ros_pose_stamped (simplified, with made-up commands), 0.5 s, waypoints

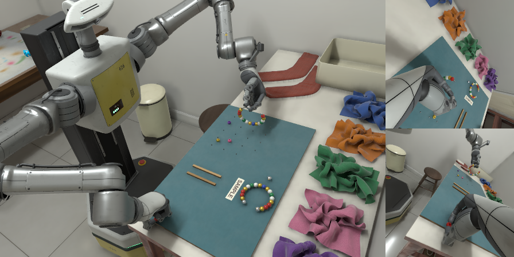R 488 -356 12, 0 2 -100, 22 98 2, 1, tips 18 38 123, 19 64 124, 7 47 80, -11 43 71. L 613 97 139, 1 -98 -21, -59 -17 79, 1, tips 17 -38 134, 18 -63 135, 7 -49 68, -11 -47 60. Camera 888 -717 786, -41 64 -65, 89 45 -11
right_pose: {position: {x: 0.4883, y: -0.3559, z: 0.0124}, orientation: {x: 0.111, y: 0.994, z: 0.009, w: 0.000}}
right_gripper: {position: 0.0010}
right_thumb: {thumb_x: 0.0176, thumb_y: 0.0384, thumb_z: 0.1229}
right_index: {index_x: 0.0186, index_y: 0.0644, index_z: 0.1242}
right_middle: {middle_x: 0.0072, middle_y: 0.0467, middle_z: 0.0796}
right_ring: {ring_x: -0.0107, ring_y: 0.0434, ring_z: 0.0713}
left_pose: {position: {x: 0.6128, y: 0.0965, z: 0.1394}, orientation: {x: 0.739, y: -0.237, z: 0.196, w: 0.599}}
left_gripper: {position: 0.0014}
left_thumb: {thumb_x: 0.0166, thumb_y: -0.0383, thumb_z: 0.1339}
left_index: {index_x: 0.0176, index_y: -0.0627, index_z: 0.1351}
left_middle: {middle_x: 0.0071, middle_y: -0.0491, middle_z: 0.0675}
left_ring: {ring_x: -0.0111, ring_y: -0.0469, ring_z: 0.0604}

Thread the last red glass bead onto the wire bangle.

right_pose: {position: {x: 0.4881, y: -0.3570, z: 0.0222}, orientation: {x: 0.111, y: 0.994, z: 0.009, w: 0.000}}
right_gripper: {position: 0.0000}
right_thumb: {thumb_x: 0.0182, thumb_y: 0.0461, thumb_z: 0.1195}
right_index: {index_x: 0.0205, index_y: 0.0563, index_z: 0.1201}
right_middle: {middle_x: 0.0072, middle_y: 0.0467, middle_z: 0.0746}
right_ring: {ring_x: -0.0107, ring_y: 0.0435, ring_z: 0.0657}
left_pose: {position: {x: 0.6128, y: 0.0964, z: 0.1395}, orientation: {x: 0.739, y: -0.237, z: 0.196, w: 0.599}}
left_gripper: {position: 0.0000}
left_thumb: {thumb_x: 0.0236, thumb_y: -0.0527, thumb_z: 0.1290}
left_index: {index_x: 0.0200, index_y: -0.0462, index_z: 0.1284}
left_middle: {middle_x: 0.0070, middle_y: -0.0492, middle_z: 0.0675}
left_ring: {ring_x: -0.0111, ring_y: -0.0470, ring_z: 0.0604}
